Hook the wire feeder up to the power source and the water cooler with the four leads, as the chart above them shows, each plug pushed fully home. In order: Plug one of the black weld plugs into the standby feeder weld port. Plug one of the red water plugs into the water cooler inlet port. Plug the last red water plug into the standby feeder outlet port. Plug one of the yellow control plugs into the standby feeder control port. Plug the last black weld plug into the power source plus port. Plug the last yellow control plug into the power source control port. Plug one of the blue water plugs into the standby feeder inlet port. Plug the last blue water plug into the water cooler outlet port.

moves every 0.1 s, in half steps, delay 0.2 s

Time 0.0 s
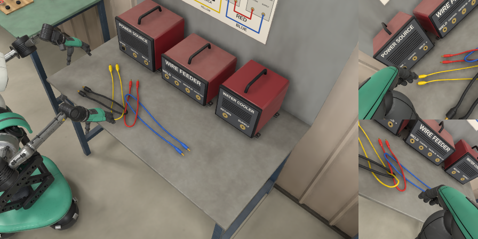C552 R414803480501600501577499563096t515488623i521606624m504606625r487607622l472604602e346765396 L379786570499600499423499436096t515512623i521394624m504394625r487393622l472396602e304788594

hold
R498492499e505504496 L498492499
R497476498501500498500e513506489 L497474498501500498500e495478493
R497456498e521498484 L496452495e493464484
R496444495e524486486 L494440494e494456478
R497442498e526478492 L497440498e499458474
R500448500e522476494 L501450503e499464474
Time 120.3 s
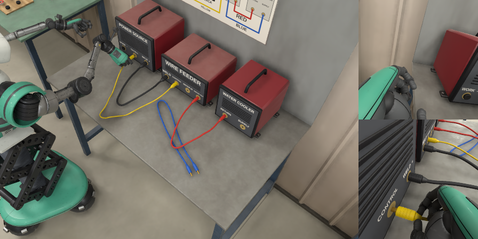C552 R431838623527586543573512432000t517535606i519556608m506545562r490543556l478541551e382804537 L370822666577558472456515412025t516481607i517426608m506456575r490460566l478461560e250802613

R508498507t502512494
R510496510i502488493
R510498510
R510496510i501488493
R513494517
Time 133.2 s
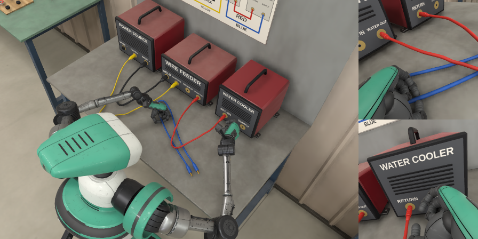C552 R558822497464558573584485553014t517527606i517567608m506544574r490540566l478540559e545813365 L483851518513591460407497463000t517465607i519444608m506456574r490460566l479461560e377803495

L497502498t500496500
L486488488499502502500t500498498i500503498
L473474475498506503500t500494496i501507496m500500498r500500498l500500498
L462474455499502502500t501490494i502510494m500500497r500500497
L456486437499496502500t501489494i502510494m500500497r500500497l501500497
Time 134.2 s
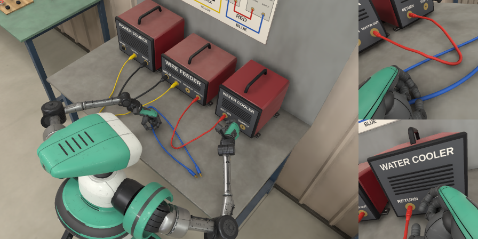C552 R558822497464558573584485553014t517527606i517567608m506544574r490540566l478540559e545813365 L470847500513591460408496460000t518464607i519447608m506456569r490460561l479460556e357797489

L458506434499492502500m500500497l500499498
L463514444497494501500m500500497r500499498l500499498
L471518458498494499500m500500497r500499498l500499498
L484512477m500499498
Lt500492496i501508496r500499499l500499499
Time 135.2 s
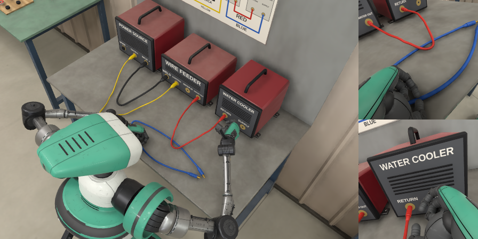C552 R558822497464558573584485553014t517527606i517567608m506544574r490540566l478540559e545813365 L458849482516590461412495453000t518465607i519446609m506455562r490457556l478458551e345790482

Li501505497
Lt500497498i500501498m500500502r500501502l500501501
Lt500503499i500493499m500502506r500500504l501502505
Lt500507499i499488499m500501509r500502508l500501505
Lt500508500i499489499m500500505l501501504
Li499494500m500500505l500500502
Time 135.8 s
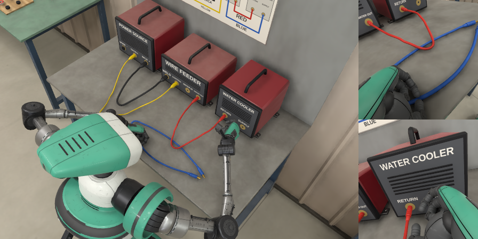C552 R558822497464558573584485553014t517527606i517567608m506544574r490540566l478540559e545813365 L458850482516590460412495453001t518466606i519442608m506457567r490458560l478460554e345790482

Lt500502500r500500502l500500502
Ll500500502
hold
hold
L498496499l501500501
L498480496
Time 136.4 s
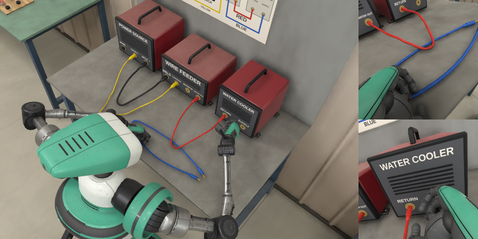C552 R558822497464558573584485553014t517527606i517567608m506544574r490540566l478540559e545813365 L458850482516590460412495453012t518473606i517434608m506457574r490460566l478460559e345790482

L496458491l501501501
L505442480
L519438467
L541442450e534512525
L558446439
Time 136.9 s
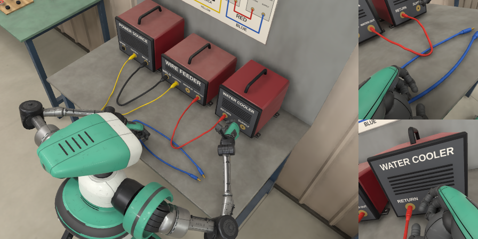C552 R558822497464558573584485553014t517527606i517567608m506544574r490540566l478540559e545813365 L459839478516590461412495453012t518473606i517434608m506457574r490460566l479461560e344788483

L573452434
L579458435501498498500
L588470445
L594482453e624540533
L602498467e626532522
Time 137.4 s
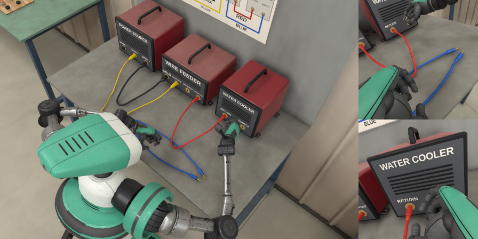C552 R558822497464558573584485553014t517527606i517567608m506544574r490540566l478540559e545813365 L477828463517591461412496452012t518473606i517434608m506457574r490460566l479461560e366798493

L605510478
L607520488501498498500
L605526494
L602530499
L597530501
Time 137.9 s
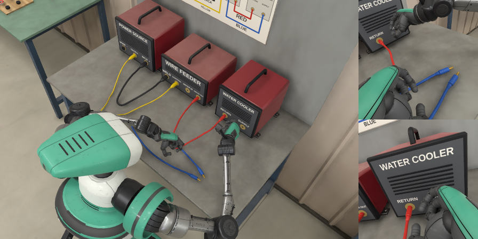C552 R558822497464558573584485553014t517527606i517567608m506544574r490540566l478540559e545813365 L507832457517591461412496452012t518473606i517434608m506457574r490460566l479461560e396806495

L581526501
L559520502
L531510502
hold
L499500502
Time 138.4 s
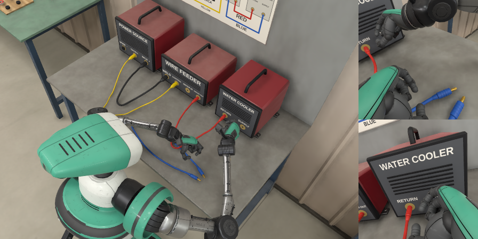C552 R558822497464558573584485553014t517527606i517567608m506544574r490540566l478540559e545813365 L522837457517591461412496452012t518473606i517434608m506457574r490460566l479461560e412808490

hold
hold
hold
L506512490e505500499
L516526477
L523538465
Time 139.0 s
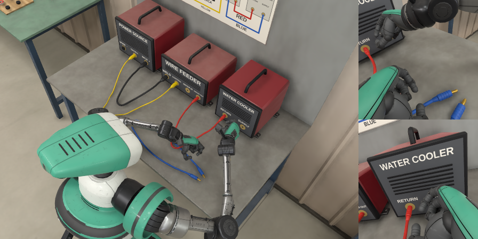C552 R558822497464558573584485553014t517527606i517567608m506544574r490540566l478540559e545813365 L522837457518591462412497452012t518473606i517434608m506457574r490460566l479461560e412808490

L526544464
L519544472
L509538484
L501532494
L500526500
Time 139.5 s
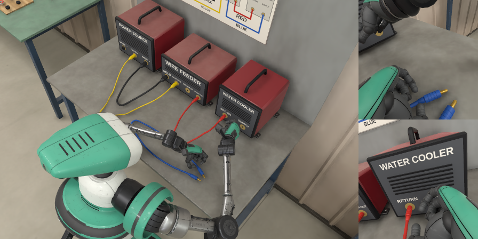C552 R558822497464558573584485553014t517527606i517567608m506544574r490540566l478540559e545813365 L528847450517591462412497452012t518473606i517434608m506457574r490460566l479461560e417813486

L500514500
hold
L498504499500500500500
hold
Lt500498500i500502501
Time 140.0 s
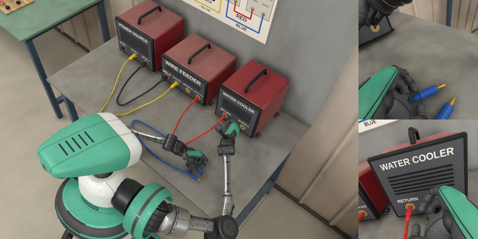C552 R558822497464558573584485553014t517527606i517567608m506544574r490540566l478540559e545813365 L528851449518591462412497452012t518473606i518434607m506457574r490460566l479461560e417814485

Lt500495500i500504501
hold
Li501504500
Lt500498500i501504500
Li501504500
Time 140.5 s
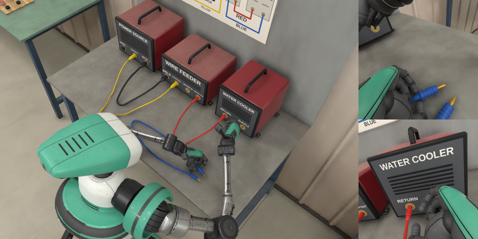C552 R558822497464558573584485553014t517527606i517567608m506544574r490540566l478540559e545813365 L528851449518591462412498452005t518468606i518438607m506457574r490460566l479461560e417814485

Lt500498501i500504501
Lt499497501i499499501
hold
Lt500498499i500503499l500500499
Lt500495497i501507497m500500497r500500497l500500498
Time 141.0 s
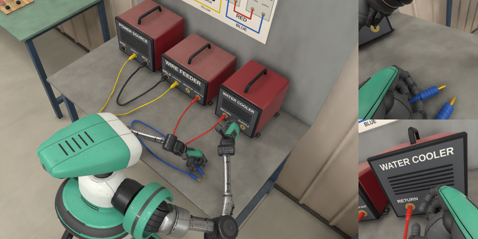C552 R558822497464558573584485553014t517527606i517567608m506544574r490540566l478540559e545813365 L528851449518591462412497452001t518465607i518440608m506457574r490460566l479461560e417814485

Lt501493495i502510495l501500497
Lt501492496m500500497r500500497
Lm500500497r500500497l501499497
Lm500500497r500500497
Lm500500497r500500497l500500498
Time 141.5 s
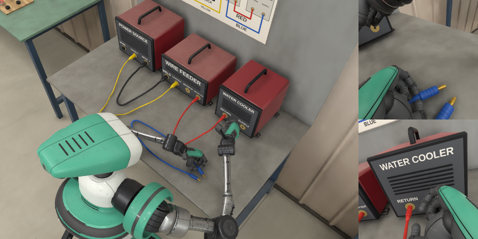C552 R558822497464558573584485553014t517527606i517567608m506544574r490540566l478540559e545813365 L528851449518591462412498452001t518465606i519442607m507457570r490460562l479461556e417814485

Lm500500497r500500497l500500498
L498502499
L498494499m500500497r500499497l500499498
L497482501
L496474502498492499500t500493497i501508497m500499498
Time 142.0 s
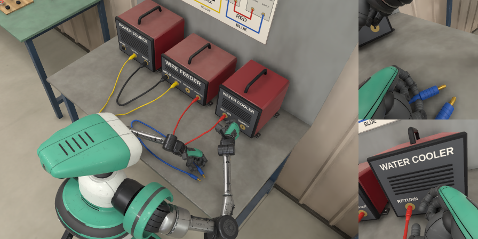C552 R558822497464558573584485553014t517527606i517567608m506544574r490540566l478540559e545813365 L528851449518591462412497452001t518465606i519442607m507457566r490460558l479460553e417814485

L493474505497480498500t500496498i501505498m500499498r500499499l500499499
L487480506498472496500t500497499i500503499m500499499e492504502
L486482508498466496500t500497498r499498499e491506499
L486482508498462496500e496510495
L486482508496462495500i501504498
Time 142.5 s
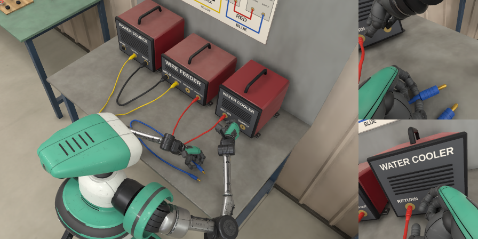C552 R558822497464558573584485553014t517527606i517567608m506544574r490540566l478540559e545813365 L525845451528589465425498434001t517465606i518443608m507455563r490458556l478459551e415814485

L487484506496462495500
L489484507498462496500t501495498
L487484506497462498500t501496498
L486484508497462498500t501495498
L487484506498462496500t501494497i501505497e514506487
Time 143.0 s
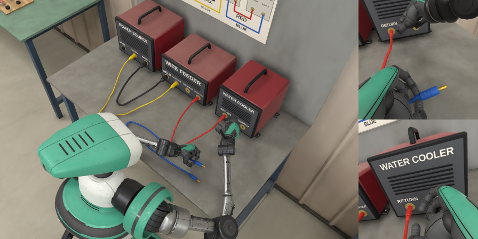C552 R558822497464558573584485553014t517527606i517567608m506544574r490540566l478540559e545813365 L523841453541587473448498415001t518465606i519443608m507455563r490457556l478459551e416818482

L487482506498462496500t501493497i501506497e517504487
L487484511498462496500t501492496i501507496e518506485
L486486515497462498500i501508496e518508485
L484484523497462498500t501493497i501506497m500499499e515504490
L483482534498462496500t501494497
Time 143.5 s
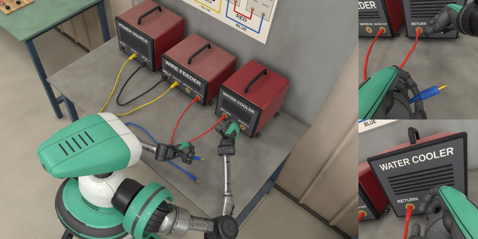C552 R558822497464558573584485553014t517527606i517567608m506544574r490540566l478540559e545813365 L520836457551585488482496402001t518465606i519444607m507455563r490457556l478459551e419820479

L478482550499462497500t501495497i501504498
L474484564498462499500t500497498i500503499
L473484579498462499500
L472484592500462500500m500501501e486490515
L470484600500464500500e483486520
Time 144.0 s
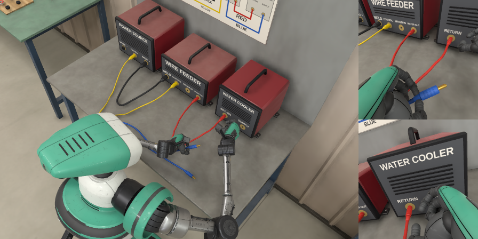C552 R558822497464558573584485553014t517527606i517567608m506544574r490540566l478540559e545813365 L515832471554584502513495401002t518465606i518443608m507454562r490457556l478459551e419821479

L470484603501466498500e482484522
L469486602500468500500
L470484603500468500500
L470484603500466500500
L471486601503466499500
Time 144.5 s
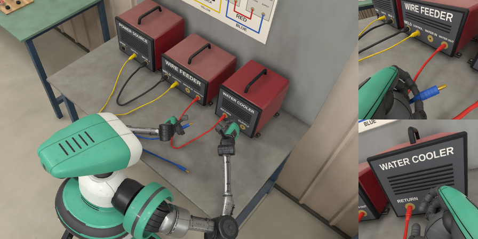C552 R558822497464558573584485553014t517527606i517567608m506544574r490540566l478540559e545813365 L507829498551584518541494409001t518465606i518443608m507455563r490457556l478459551e415817483

L473490598503468499500e496478514
L478496594501470498500i501504498e501478514
L484502590499472497500t501495498i501505497
L491510583499476497500
L498516575499480497500t501493497i501506497
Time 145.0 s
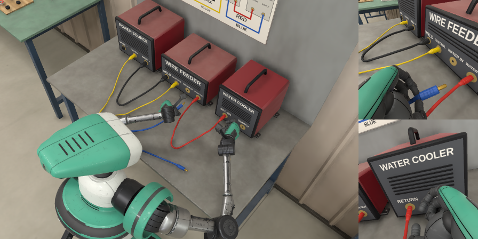C552 R558822497464558573584485553014t517527606i517567608m506544574r490540566l478540559e545813365 L500827523545583532565494424001t518465606i519443607m507455563r490457556l478459551e415813487

L503524567499482497500t501492496i501507496
L507532555500484496500t501491496
L511534548500486496500
L513536545499488495500i502509496m500499499
L517536542499490495500t502491496
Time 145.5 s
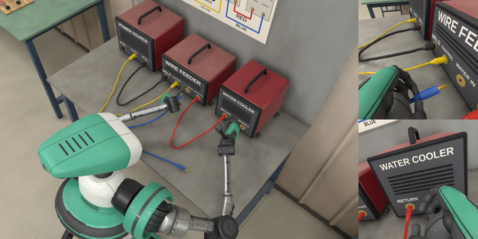C552 R558822497464558573584485553014t517527606i517567608m506544574r490540566l478540559e545813365 L501834540542583538576492435000t517465606i519443607m507455563r490457556l478459551e420811486

L516534537500490496500
L514530531500492496500
L510518519
L503506506501498498500
L501498498t501491495i500507496
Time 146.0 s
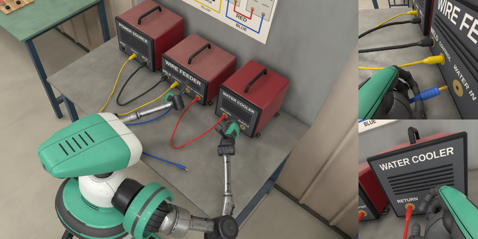C552 R558822497464558573584485553014t517527606i517567608m506544574r490540566l478540559e545813365 L504842550541582540580488441001t518465607i520444607m507454562r490457556l478459551e427809483

Lt501494497i500504498
Lt501495498i500503499
Lm500501501
hold
L500500500
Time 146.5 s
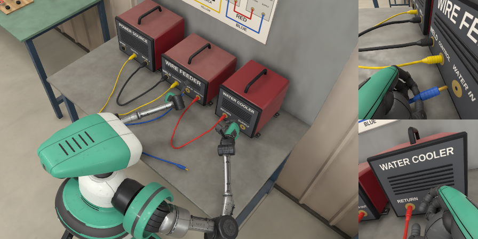C552 R558822497464558573584485553014t517527606i517567608m506544574r490540566l478540559e545813365 L504842549541581541580488442001t517465607i519443608m507455562r490457556l478459551e427809483

L508502502
L515504506
L517504507
L517502507
L511498509
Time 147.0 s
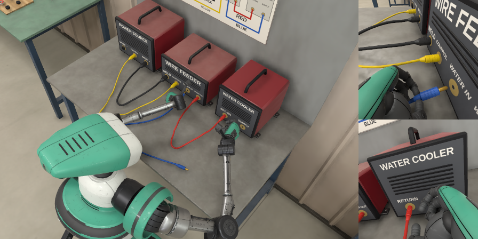C552 R558822497464558573584485553014t517527606i517567608m506544574r490540566l478540559e545813365 L507843550541581541580488442001t517465607i519443608m507455563r490457556l478459551e430807482

L509496508
L505496507
L503494506498502499500
L501492505497502501500
L498490503496504502500
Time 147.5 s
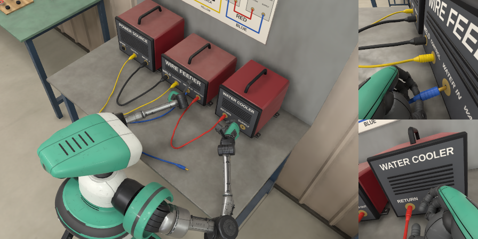C552 R558822497464558573584485553014t517527606i517567608m506544574r490540566l478540559e545813365 L509843553542582540580488441001t518465607i519443608m507455563r490457556l478459551e433804481

L499488502495504504500t502494497i501505497
L499490502495504504500i501506496
L501490503496504502500t502493496i501507496
L500488504496504502500t502492496i501508496
L500486504496504502500t502491495i502509495
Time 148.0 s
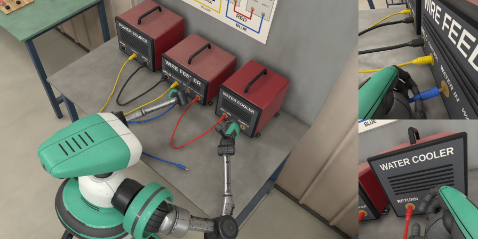C552 R558822497464558573584485553014t517527606i517567608m506544574r490540566l478540559e545813365 L508841553541584536579488439001t517465606i518443608m507455563r490457556l478459551e433803482

L500488504495504504500
L501492503t503490495
Lt501490495m500499499
hold
hold
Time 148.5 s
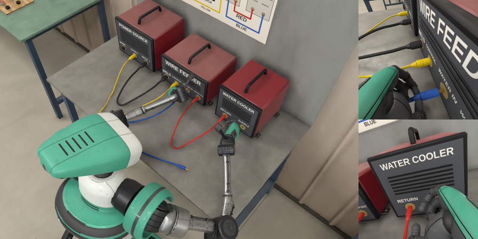C552 R558822497464558573584485553014t517527606i517567608m506544574r490540566l478540559e545813365 L508839553539586532577488438001t517465606i519443608m507455563r490457556l478459551e434801482

L504496505t502489494i502511494
L508496507t502488494
L510496510i501512493
L510498510
L513496510
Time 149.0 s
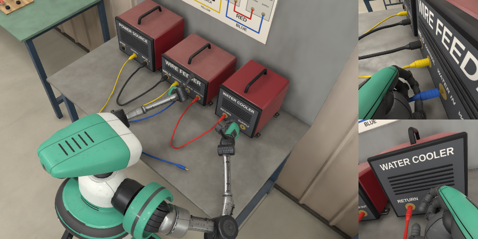C552 R558822497464558573584485553014t517527606i517567608m506544574r490540566l478540559e545813365 L509839554539586532577488438001t517465606i520443608m507454562r490457556l478459551e435799482

L515496511
L515496514
L515496514e520470493
L514496512e515474495
Le508482498
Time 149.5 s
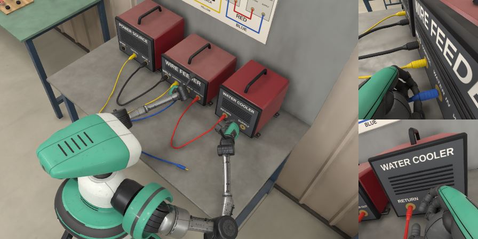C552 R557822497464558573584485553014t517527606i517567608m506544574r490540566l478540559e545813365 L510839556539586532578488438001t515464606i519443608m507454562r490457556l478459551e439795480

L506494506
L502494501
L499496497
L497496494
hold
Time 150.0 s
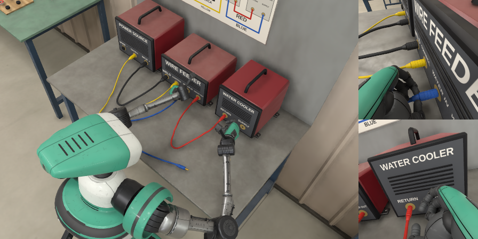C552 R558822497464558573584485553014t517527606i517567608m506544574r490540566l478540559e545813365 L510839556540586532578488438001t516464606i519443608m507454562r490457556l478459551e437796482

hold
hold
R486496513503496499500 L499496497t502490494i501510494m500501501
R469494530503494499500 Lt501497499i500503497m500501505r500502504l500501501
R450492547500492500500 Lt501505499i499494499m500500508r500503508l501502506
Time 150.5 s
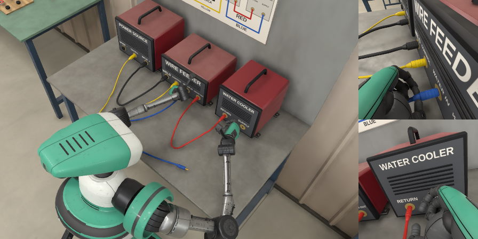C552 R557822498463558573583485554014t517527606i517567608m506544574r490540566l478540559e545813366 L510839555540586532577488438000t517464606i519443608m507455562r490457556l478459551e436797482

R439488557500490500500 L497494498t501508501i499491500m500501510r500501506l501502507
R434488561500488500500 L494478494t501509501i499491500r500500504
R432490565500486500500e485498565 L491460492500502500500t500504500i499495500r500500502l500500503
R435490564500488500500e483494564 L474450489502506501500i500499500r500500502
R438490559500490500500 L450452487502512501500r500500502
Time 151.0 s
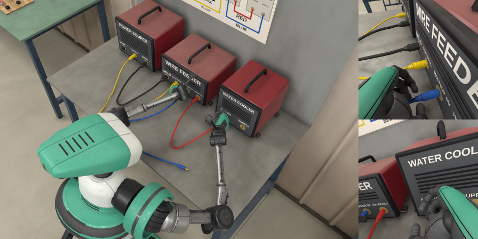C552 R542820512456557569578485561014t517527606i517567608m506544574r490540566l478540559e541815380 L509835554540586532577488437013t518473607i517433607m507456574r490459564l479461558e434797483

R450492547500492500500 L419470483501520503500e387540548
R462492533501494498500 L401484479501528503500e364542543
R480496518501496498500 L390496478500532504500e355538531
L390494475500532504500e355526518
L390496475501534505500
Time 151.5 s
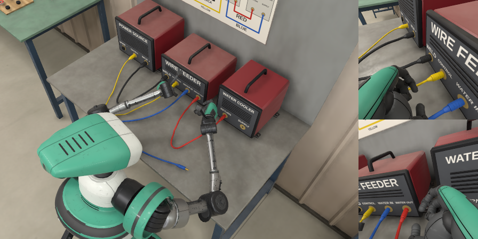C552 R530818523452557566573485567014t517527606i517567608m506544574r490540566l478540559e538814391 L490828550544586526564490424012t517472606i518434608m507456574r490459566l478461559e406805493

L390494478502534504500
L391494481501534503500
L392494479500534504500
L390496478501534505500
L391496476501534505500e356430458
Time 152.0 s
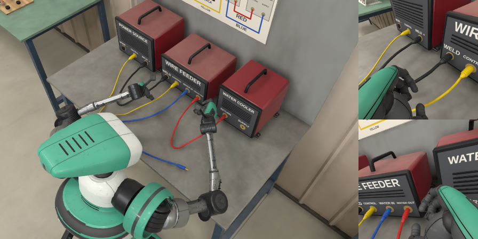C552 R531818523452557566573485567014t517527606i517567608m506544574r490540566l478540559e538815391 L459826543547588513537494407012t517472606i518434608m507456574r490459566l478461559e370805491

L391494476500534504500
L393492477500534504500
L393494477501534503500
L395494478501534503500
L393494477500534504500e450330406
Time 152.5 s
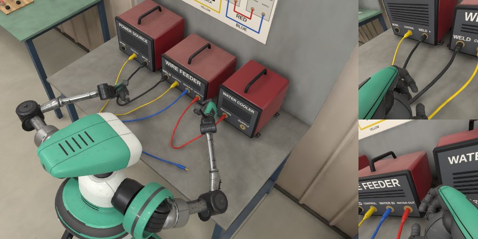C552 R530818523452557566573485567014t517527606i517567608m506544574r490540566l478540559e538814391 L435825538546589502512496401012t517472606i518434608m507456574r490459566l478461559e337779477

L393492477500534504500e475360407
L395492481501532503500e487394414
L400492486502528501500e486440425
L415492490502522501500e480484440
L436494491502516501500
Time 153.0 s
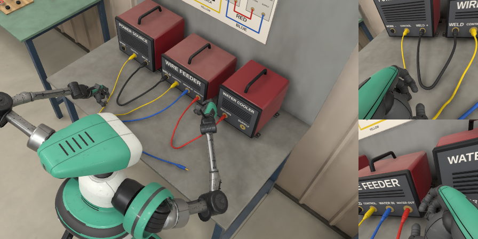C552 R531818523452557566573485567014t517527606i517567608m506544574r490540566l478540559e538814391 L408824531542590490484497401012t517472606i518434608m507456574r490459566l478461559e330747455

L465498493499510502500
hold
hold
hold
hold
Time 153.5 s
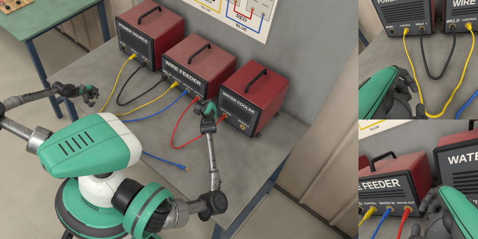C552 R531818523452557566573485567014t517527606i517567608m506544574r490540566l478540559e538814391 L400823530540591487476497403012t517472606i518434608m507456574r490459566l478461559e327749449

B492499492
B478498480
R499496495500500500500 B467498470
B468498471
L494494494 B480498481
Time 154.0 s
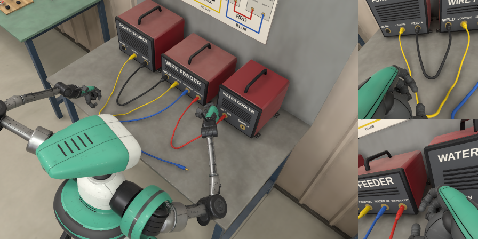C552 R534819512455558568576485563014t517527606i517567608m506544574r490540566l478540559e534814380 L404824525539591485471496404012t517472606i518434608m507456574r490459566l478461559e326749448

L500504507500500500500 B493496493
B500490498
B501481497
B501471496
B500461495
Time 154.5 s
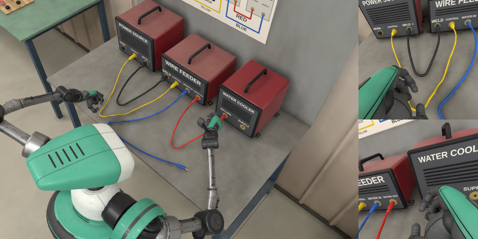C552 R538819503457558569578485560014t517527606i517567608m506544574r490540566l478540559e535814369 L409824520539590483468496405012t517472606i518434608m507456574r490459566l478461559e329749445

B500452494
B501446492
B502441491
B501436491
B501432491
